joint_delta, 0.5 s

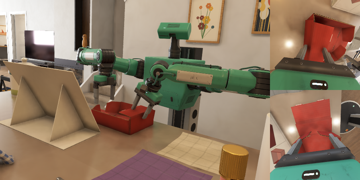R joints 103 23 -90 98 -78 93 -23, 555 -36 1013, 0 0 -100, -99 -14 0, 100. L joints 104 56 -94 115 109 -70 66, 527 175 999, 6 -41 -91, 12 -90 41, 57. Torso joints 553. Base. Camera 1220 814 1286, -70 -68 -20, -70 71 6

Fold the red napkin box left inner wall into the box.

R493503496505491493501494 L500498498499497499502499 B500500500
